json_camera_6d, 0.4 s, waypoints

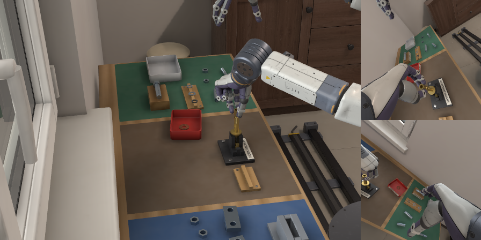R 166 -285 1525, 3 85 53, -99 10 -10, 96, tips 15 -12 123, 21 106 124, 4 106 125, -13 107 122, -28 104 102. L 149 -26 1402, 3 85 52, 34 48 -81, 11, tips 15 -34 124, 24 -59 125, 7 -60 125, -10 -43 56, -22 -42 51. Camera 867, -3 -85 -53
{"right": {"position": [0.166, -0.285, 1.525], "rotation": [0.140, 0.523, -0.841, -0.990, 0.100, -0.103], "gripper": 0.096, "thumb": [0.015, -0.012, 0.123], "index": [0.021, 0.106, 0.124], "middle": [0.004, 0.106, 0.125], "ring": [-0.013, 0.107, 0.122], "little": [-0.028, 0.104, 0.102]}, "left": {"position": [0.149, -0.026, 1.402], "rotation": [0.938, -0.207, 0.277, 0.344, 0.481, -0.806], "gripper": 0.011, "thumb": [0.015, -0.034, 0.124], "index": [0.024, -0.059, 0.125], "middle": [0.007, -0.060, 0.125], "ring": [-0.010, -0.043, 0.056], "little": [-0.022, -0.042, 0.051]}}

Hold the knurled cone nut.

{"right": {"position": [0.166, -0.285, 1.524], "rotation": [0.139, 0.523, -0.841, -0.990, 0.099, -0.103], "gripper": 0.096, "thumb": [0.015, -0.012, 0.123], "index": [0.021, 0.106, 0.124], "middle": [0.004, 0.106, 0.125], "ring": [-0.013, 0.107, 0.122], "little": [-0.028, 0.104, 0.102]}, "left": {"position": [0.150, -0.026, 1.403], "rotation": [0.443, -0.487, 0.753, 0.896, 0.206, -0.394], "gripper": 0.014, "thumb": [0.016, -0.032, 0.124], "index": [0.024, -0.060, 0.125], "middle": [0.007, -0.062, 0.125], "ring": [-0.010, -0.042, 0.056], "little": [-0.022, -0.042, 0.051]}}
